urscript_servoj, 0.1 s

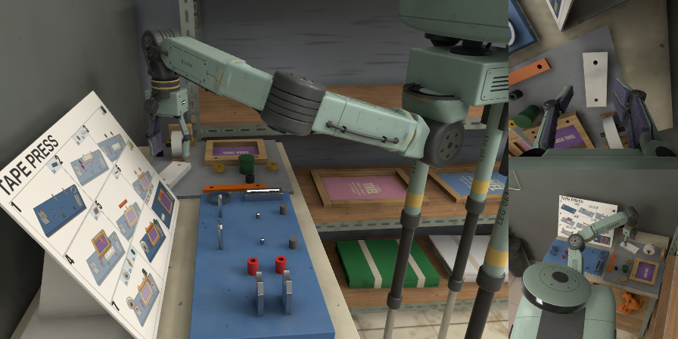R joints -11 108 85 75 74 99 -119, 743 -281 940, 1 0 -100, 80 -60 1, 67. Torso joints 584. Base. Camera 864 661 1311, -31 -86 -42, -94 34 0
servoj([-0.1906, 1.8929, 1.4887, 1.3118, 1.2885, 1.7198, -2.0841])
rq_move(112)
set_torso([0.584])
set_base([0.000, 0.000, 0.0000])

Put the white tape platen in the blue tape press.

servoj([-0.1681, 1.8744, 1.5263, 1.3003, 1.2912, 1.6853, -2.1122])
set_base([0.000, 0.000, 0.0001])
